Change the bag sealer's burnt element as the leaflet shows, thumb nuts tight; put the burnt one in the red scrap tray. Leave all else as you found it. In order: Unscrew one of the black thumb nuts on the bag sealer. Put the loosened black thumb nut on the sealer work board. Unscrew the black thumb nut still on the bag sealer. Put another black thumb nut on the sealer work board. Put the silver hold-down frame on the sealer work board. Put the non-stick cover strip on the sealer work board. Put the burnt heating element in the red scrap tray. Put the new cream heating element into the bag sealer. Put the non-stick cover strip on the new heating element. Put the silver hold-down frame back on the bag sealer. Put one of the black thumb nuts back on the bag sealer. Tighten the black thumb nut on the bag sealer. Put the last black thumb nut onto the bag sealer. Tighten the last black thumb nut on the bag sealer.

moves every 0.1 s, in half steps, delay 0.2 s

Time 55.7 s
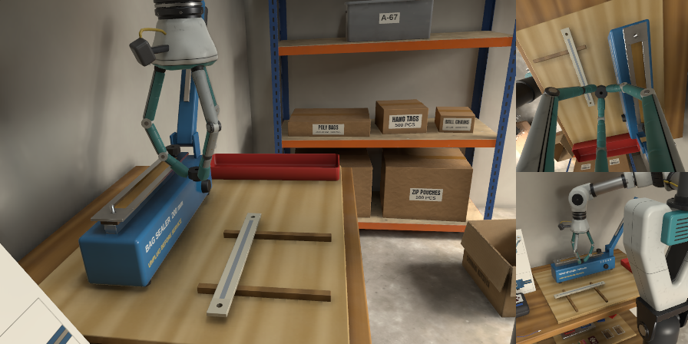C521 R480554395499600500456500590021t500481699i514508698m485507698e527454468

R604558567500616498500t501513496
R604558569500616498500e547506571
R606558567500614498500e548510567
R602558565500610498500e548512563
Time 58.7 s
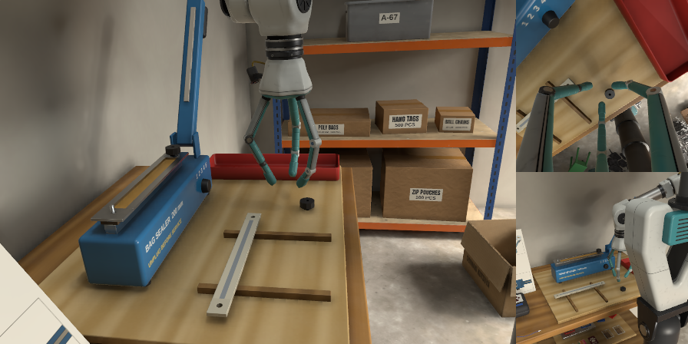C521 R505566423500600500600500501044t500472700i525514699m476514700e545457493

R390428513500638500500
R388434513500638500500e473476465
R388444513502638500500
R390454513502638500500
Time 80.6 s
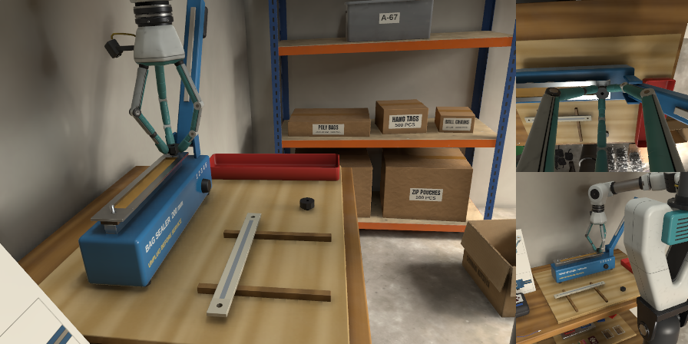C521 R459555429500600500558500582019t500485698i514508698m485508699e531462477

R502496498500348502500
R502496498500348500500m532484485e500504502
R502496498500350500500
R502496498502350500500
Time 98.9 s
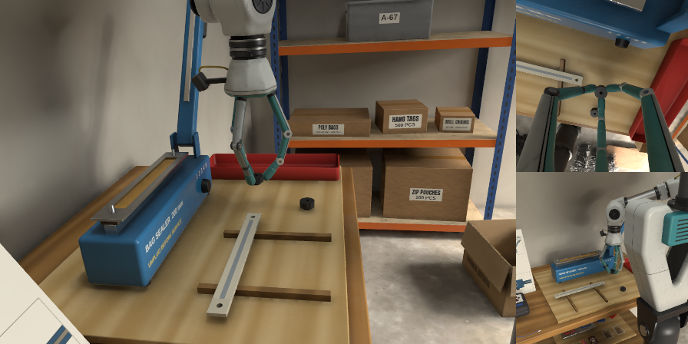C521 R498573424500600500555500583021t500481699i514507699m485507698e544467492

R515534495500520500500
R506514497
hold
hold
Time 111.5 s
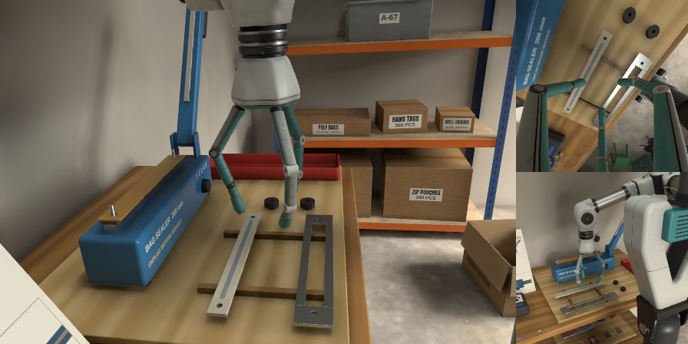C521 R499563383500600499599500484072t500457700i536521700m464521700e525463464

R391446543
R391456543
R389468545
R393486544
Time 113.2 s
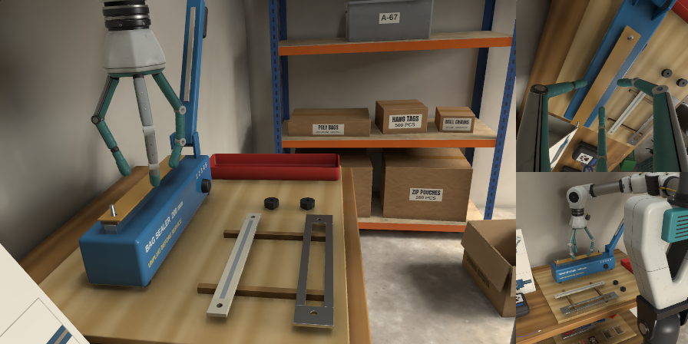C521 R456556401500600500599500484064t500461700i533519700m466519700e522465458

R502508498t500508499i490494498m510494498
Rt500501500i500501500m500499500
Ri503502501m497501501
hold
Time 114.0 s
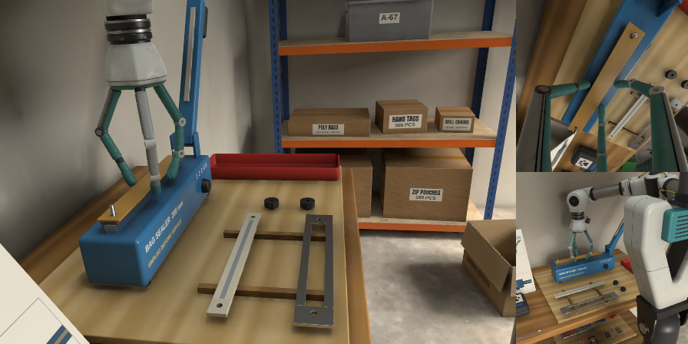C521 R456559401500600500599500484055t500466699i529517700m470517700e522467458

Rt500504500i496498500m503498500
Ri495497499m505497499
Rt500504499i494497498m506496498
R502496498t500506498i494496498m506496498
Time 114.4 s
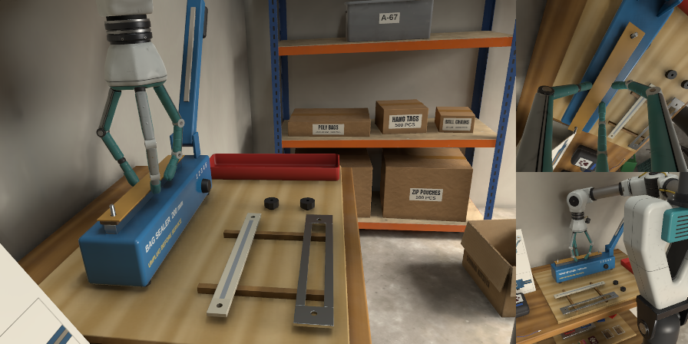C521 R456559401500600500599500484043t500471699i524514700m476514700e522467458

R502490498i496496499m503496499
R502486498t500506499i498496500
R502484496t500505499i497496499m504496499
R502486496
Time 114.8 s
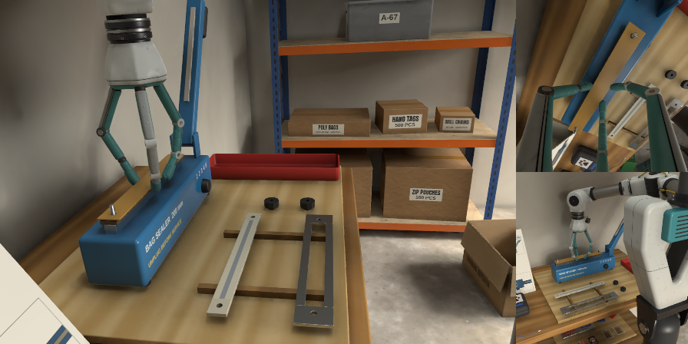C521 R456558401500600500599500484038t500472699i521513699m479513699e522466458

hold
hold
R502496498
Rm502497499
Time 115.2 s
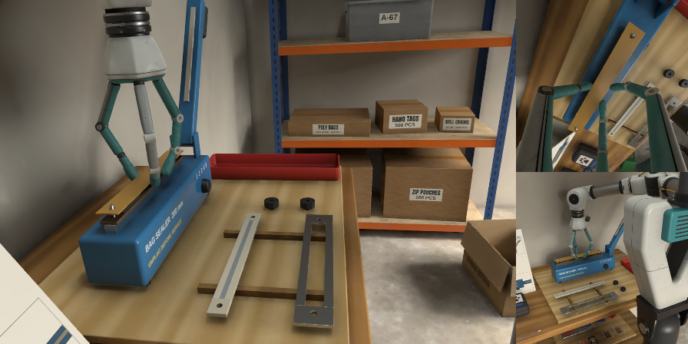C521 R456557401500600500599500484037t500472699i520513699m481513699e522465458

hold
R502494498
R502480498
R504464496
R511452493
R523452486
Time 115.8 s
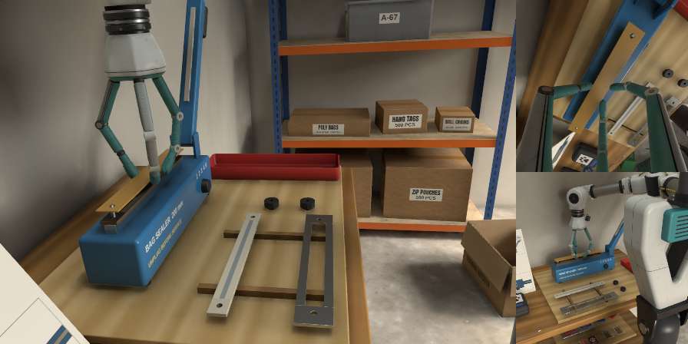C521 R456555401500600500599500484037t500472699i520513699m480513698e522465458

R555470471m501496499
R585492456
R606518446
R612536443
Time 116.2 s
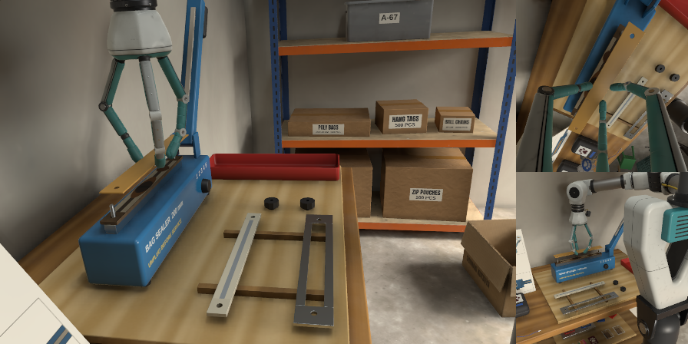C521 R463549397500600500599500484038t500472699i520513699m480513698e524460462

R610552445
R608564447
R604572448
R602576448
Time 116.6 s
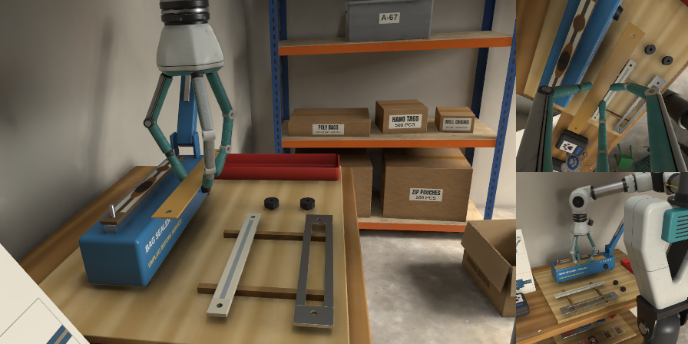C521 R480555390499600500599501484038t500472699i520513699m480513698e525461464

R596576449
R587574454
R566566466
R542554478
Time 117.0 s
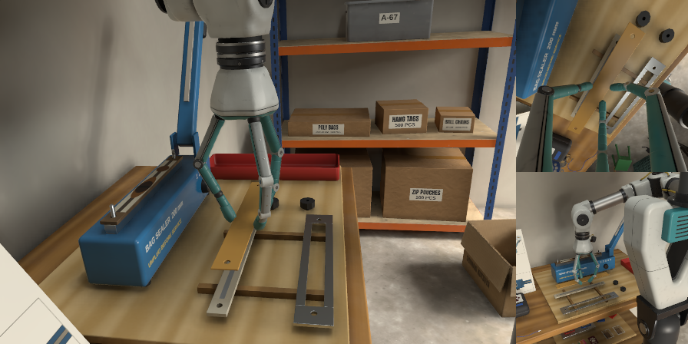C521 R496569381500600500599500484038t500472699i520513699m480513698e524466462

R523534488
hold
hold
hold
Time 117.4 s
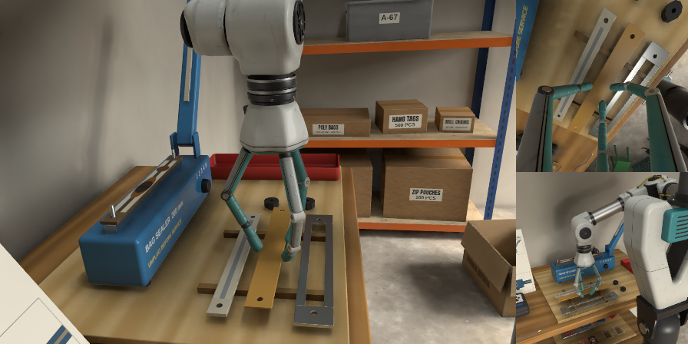C521 R503577378500600500599500484038t500472699i520513699m480513698e523472459

hold
R500506498
R500514498500498500500
R502520498
R502518498
Ri498495499m502496500
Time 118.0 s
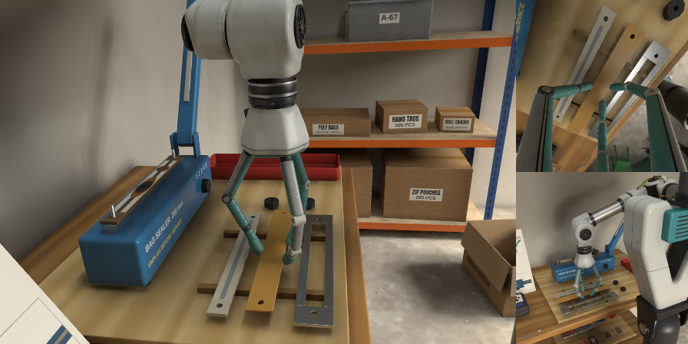C521 R503579378500600499599500485038t500472699i520513699m480513698e523474458

R500504498
hold
hold
hold
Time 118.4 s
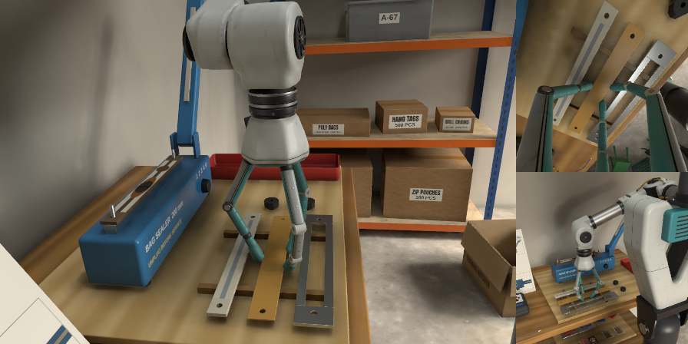C521 R503581378500600499599500485038t500472699i520513699m480513699e523474458

hold
Rt500504500i499497500m501497500
Rt500501500i500499500m500499500
Rt500499500i501500500m499500500
Ri501501500m499501500
Rt500498500i502501500m498501500
Rt500498500i502501500m498501500
Rt500495500i506503500m494503500
R502498498t500497500i506503500m493503500
Ri505502500
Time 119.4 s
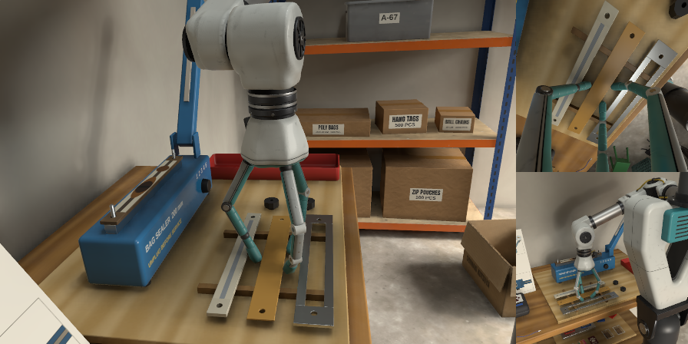C521 R503581378500600499599500485044t500468699i523514699m477515699e523474458

Rm497501500
R502496498i502500500
R502480498
R498460500
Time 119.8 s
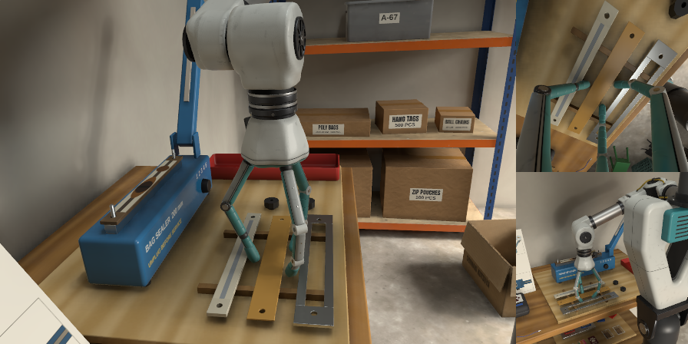C521 R503581378500600499599500485055t500466699i529517699m471517699e523474458

R481440508
R462428518
R439424530
R422422536
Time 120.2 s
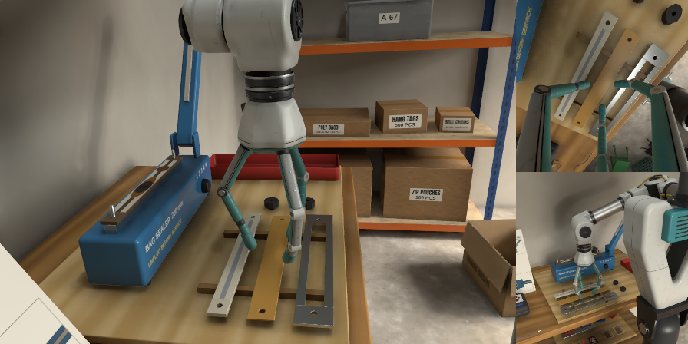C521 R502575379500600499599500485056t500466699i530517699m471517699e523472459

R411424541
R409424543
R407426545
R405430547502502500500
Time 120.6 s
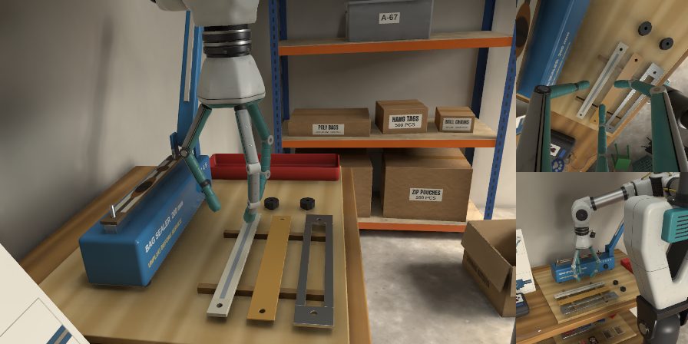C521 R489562385500600499599500485056t500466699i530517699m471517699e524466463

R399444548
R396462550
R397486548
R409504543500500502500
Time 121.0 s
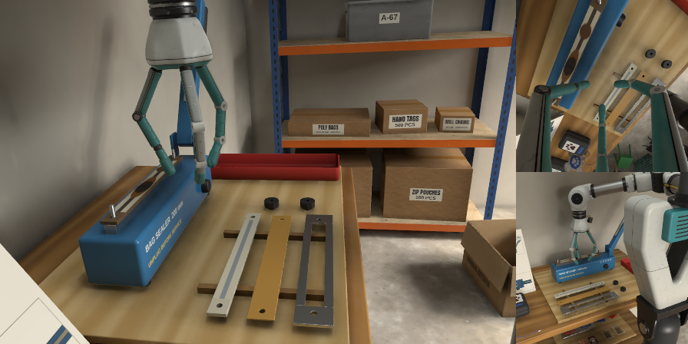C521 R469551395501600500599499484056t500466699i530517699m471517699e524462463

R435522530
R462530516
R485524507
hold
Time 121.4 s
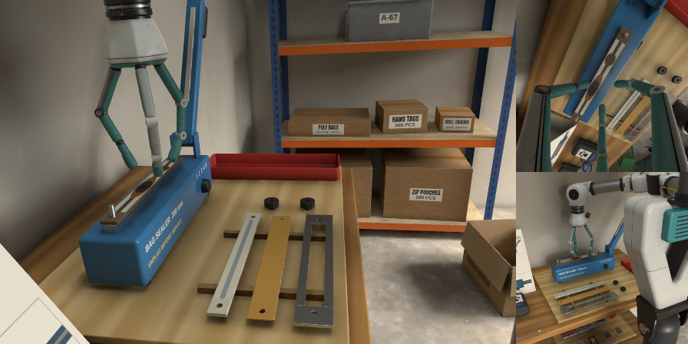C521 R457553400501600499599499484056t500466699i530517699m471517699e523464459

hold
hold
hold
R502508496t500502500i498499500m502498500
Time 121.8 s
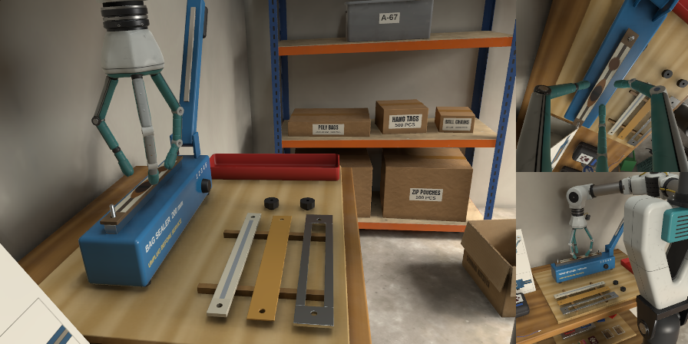C521 R456555401500600500599500484056t500466699i530517699m471517699e523466459

R502518496t500504500i496498500m504497500
R502526496t500504500
R502524496i497498500m503498500
R502516496t500505499i494497499m506497499
Rt500501500i499499500m502499500
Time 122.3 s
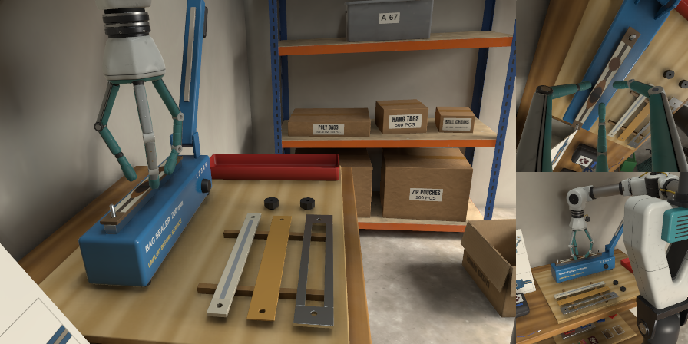C521 R456558401500600500599500484047t500470699i526515699m474515699e522468458

Ri501501501m498501501
Rt500498501m497502501
R502498498m498501500
hold
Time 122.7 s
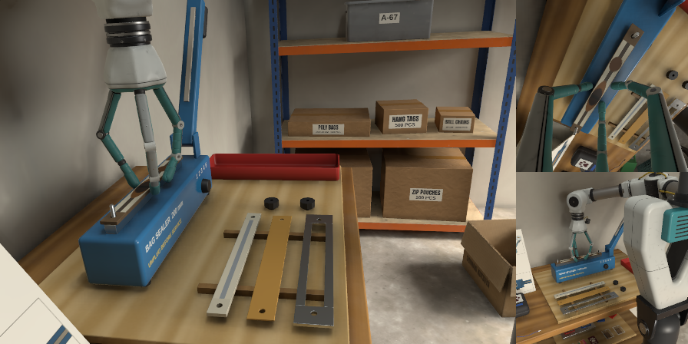C521 R456560401500600500599500484043t500472699i524514699m477514699e522469458

Rt500505500i496497500m505497500
Rm504498500
Rt500505500i495497500m504498500
Rt500505500i495498500m504497500
Rt500504499i495497499m505497499
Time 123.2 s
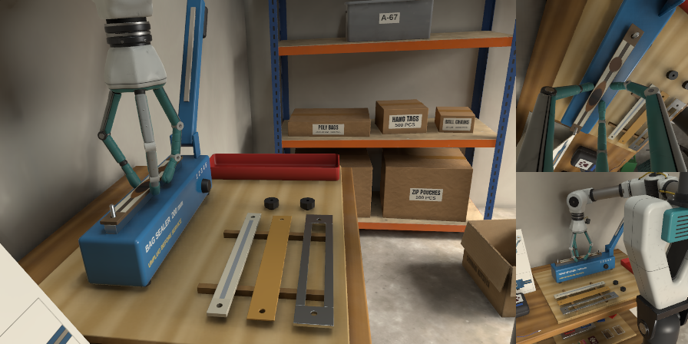C521 R456560401500600500599500484036t500476700i521512700m479512700e522469458

Rt500506498i493495498m508495498
R502494498
R502488498t500508498i495495498m505495498
R502482498m502495499
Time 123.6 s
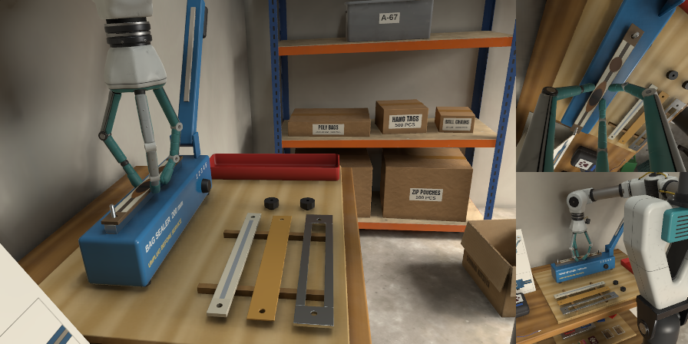C521 R456560401500600500599500484028t500477699i516511699m484511699e522469458

R502478498i497495499
R500480496i498495499
R500486496
hold
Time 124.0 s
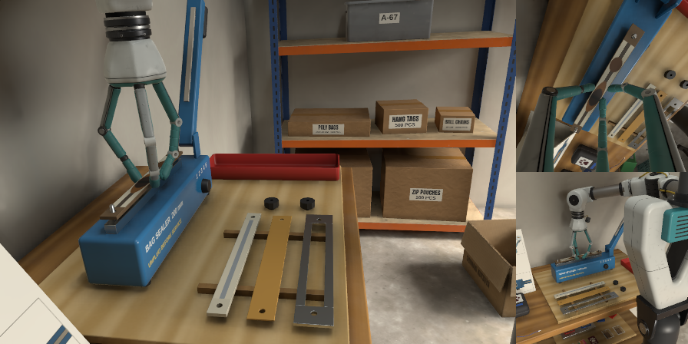C521 R456557401500600500599500484027t500477699i515510699m485510699e523467459

R502496498i498494499m501494499
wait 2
R502482498
R502466498i499494499m501494499
R506450499500502500500
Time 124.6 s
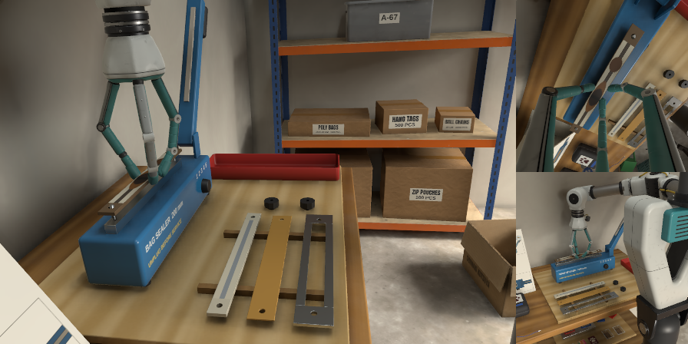C521 R456557401500600500599500484027t500477699i515510699m485510699e523467459

R516448502500506500500
R543460508500520500500
R577474518502534500500
R608490525502546500500
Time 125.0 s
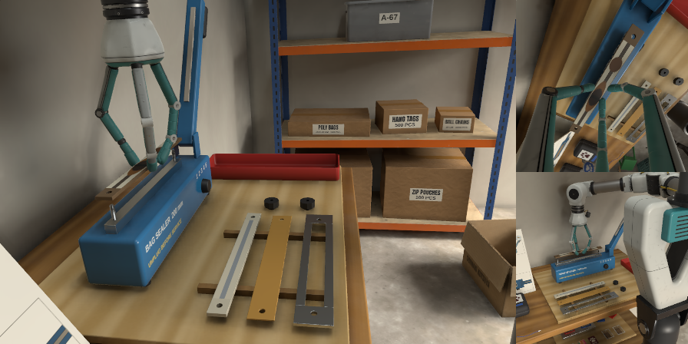C521 R457550401500600500599500483027t500477699i515510699m484510699e523464460

R624498531500552500500
R627504535498556498500
R627508541498560498500
R619508552500566498500
